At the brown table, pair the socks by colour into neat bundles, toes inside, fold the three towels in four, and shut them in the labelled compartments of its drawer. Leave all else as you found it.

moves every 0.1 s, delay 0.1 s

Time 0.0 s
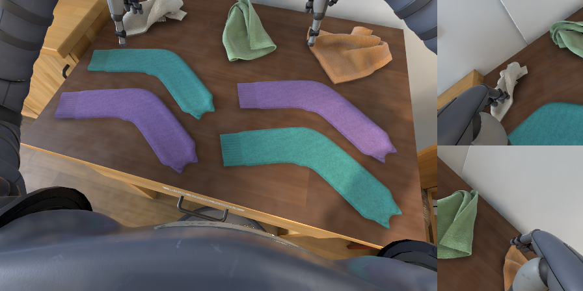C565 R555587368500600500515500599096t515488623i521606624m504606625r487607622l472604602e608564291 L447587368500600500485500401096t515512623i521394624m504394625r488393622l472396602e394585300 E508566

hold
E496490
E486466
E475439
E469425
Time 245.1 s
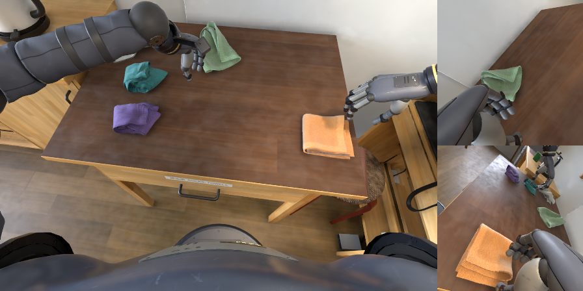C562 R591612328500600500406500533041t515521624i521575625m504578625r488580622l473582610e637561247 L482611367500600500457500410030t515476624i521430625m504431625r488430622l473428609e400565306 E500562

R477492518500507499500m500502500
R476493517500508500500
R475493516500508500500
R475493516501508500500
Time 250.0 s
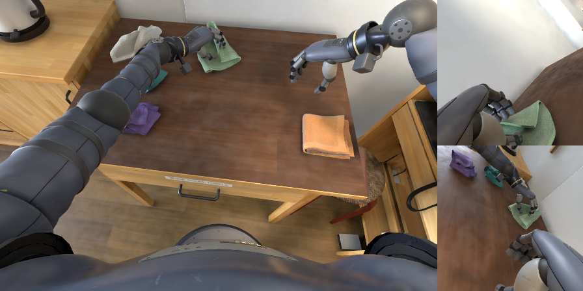C562 R557605349500600500424500565050t515514624i521579625m504579625r488580622l473582610e622579275 L499629412552576539439565454030t515476624i521430625m504431625r488430622l473428609e443587311 E500562

L501501502500492500500
L502501502500492500500
L504500502500495500500r500502500l500502500
L505501501500497500500t500495500i500502500m500501500r500505500l500505500
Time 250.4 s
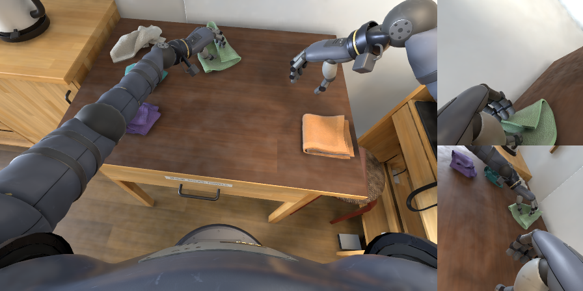C562 R557605349500600500424500565050t515514624i521579625m504579625r488580622l473582610e622579275 L499630414547577544444564447030t515476624i521430625m504431625r488430622l473428609e439593308 E500562

L505500500t501492499i500504499m500502500
L505500500i500504499r500504500l500504500
L505500500m500502500r500503500l500503500
L505500500t500501500i500501500
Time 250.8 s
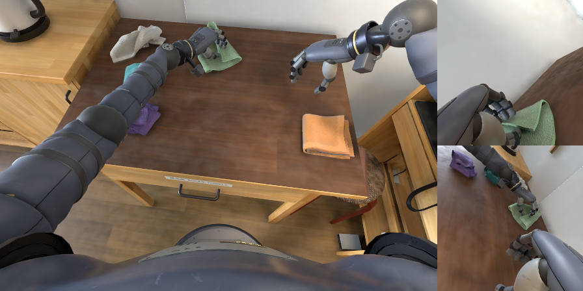C562 R557605349500600500424500565050t515514624i521579625m504579625r488580622l473582610e622579275 L501630414546577545446564446021t516469623i521434624m504432625r488435622l473433609e441593308 E500562

L505499500i500500501r500502500l500502500
L505499500t499503501
L505500500
L505500499r500501500l500501500
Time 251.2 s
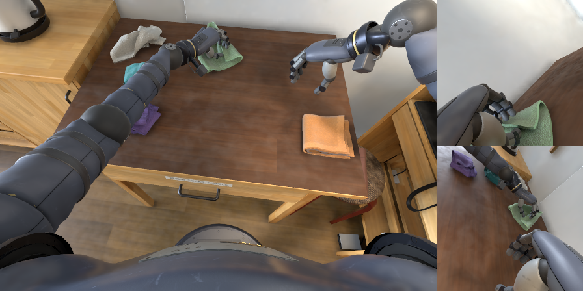C562 R557605349500600500424500565050t515514624i521579625m504579625r488580622l473582610e622579275 L504630414546577545446564446021t515470623i521434625m504434625r488438622l472436609e442593308 E500562

L504499499m500501500
L503499499r500501500l500501500
L503499500
Lr500501500
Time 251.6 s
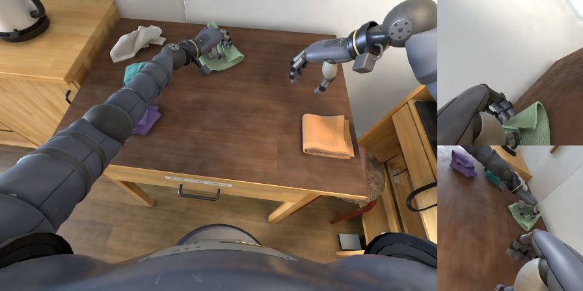C562 R557605349500600500424500565050t515514624i521579625m504579625r488580622l473582610e622579275 L505630414545577545446564446022t515472624i521434625m504434625r488439622l472437609e443593308 E500562

hold
Lt500504500i500496500m500496500r500491500l500491500
hold
hold
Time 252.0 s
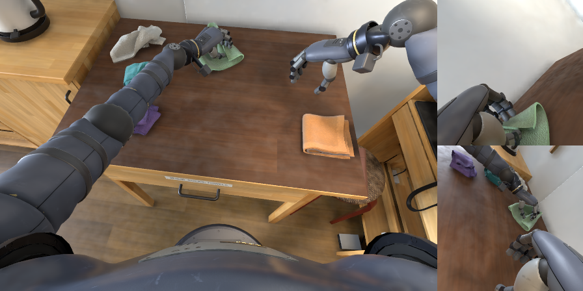C562 R557605349500600500424500565050t515514624i521579625m504579625r488580622l473582610e622579275 L506630414546577546446564446024t515473624i521434625m504434625r488437622l472435609e444592308 E500562

L500500499
L499500497
L498499496
L497499496
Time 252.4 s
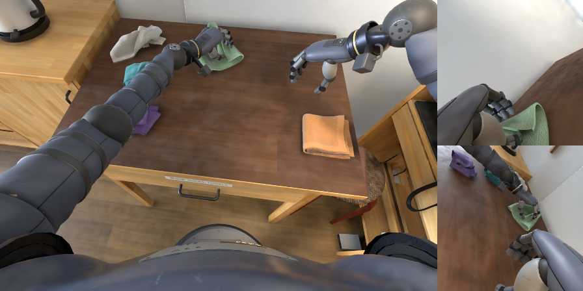C562 R557605349500600500424500565050t515514624i521579625m504579625r488580622l473582610e622579275 L506630413546577545446564446030t515476624i521431625m504431625r488430622l472429609e442594307 E500562

L497500496
L498500496
L498500495
L498500495
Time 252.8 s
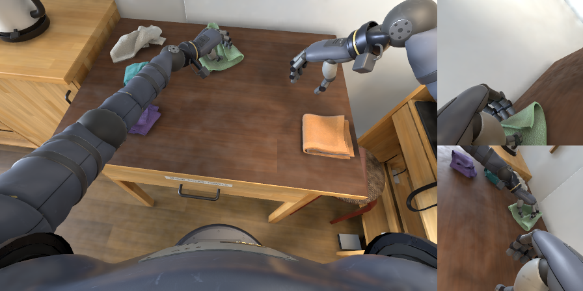C562 R557605349500600500424500565050t515514624i521579625m504579625r488580622l473582610e622579275 L505629411545577546446564446030t515476624i521431625m504431625r488430622l472429609e439595306 E500562

L498501496
L498502496
L499503497
L500503498
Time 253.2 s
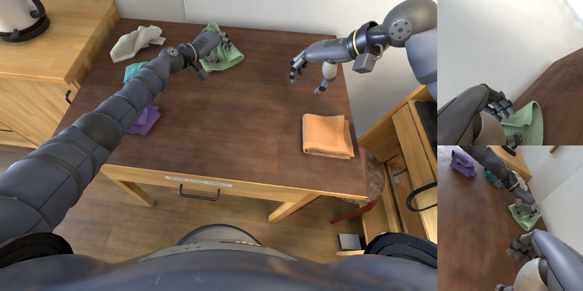C562 R557605349500600500424500565050t515514624i521579625m504579625r488580622l473582610e622579275 L504630409545577546446564446030t515475624i521431625m504431625r488430622l472429609e436597305 E500562

L500503498
hold
Lt501503501
hold
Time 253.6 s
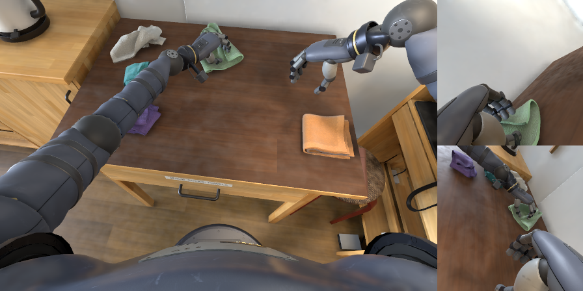C562 R557605349500600500424500565050t515514624i521579625m504579625r488580622l473582610e622579275 L504631409546577546446564446027t515473624i521431625m504431625r488430622l472429609e436597305 E500562

Lt501504501
Lt501505501
L500501499
L500501497t501506501e494500499
L500501493e489501498
L499501490t501507502
L499502487
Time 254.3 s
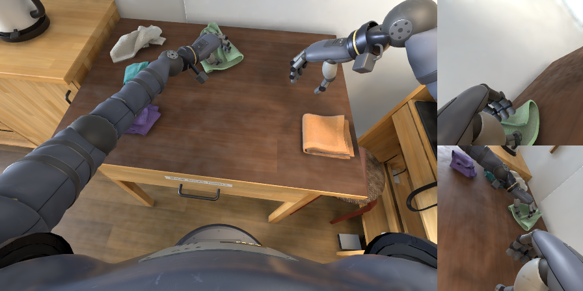C562 R557605349500600500424500565050t515514624i521579625m504579625r488580622l473582610e622579275 L504631408545576546446564446028t515474624i521431625m504431625r488430622l472429609e433597304 E500562

L498502485t501507501
L499502484
L499502485
L499502485t501508501
